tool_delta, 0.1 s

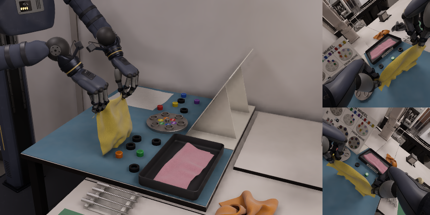R -194 488 1080, 4 99 12, 97 -1 -25, 0, tips 14 37 126, 21 51 126, 3 52 126, -13 47 121, -28 49 109. L -127 510 1237, -5 99 -9, -84 1 54, 0, tips 15 -38 125, 21 -50 126, 4 -48 126, -13 -47 121, -28 -49 109. Base. Camera 670, 1 41 91, 100 -2 0

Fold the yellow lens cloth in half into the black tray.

R502483503500500500500t502519494i500491497m501495498r500500500l500500500 L503518503500500500501t502484494i499509497m500504498r500500500l500499500
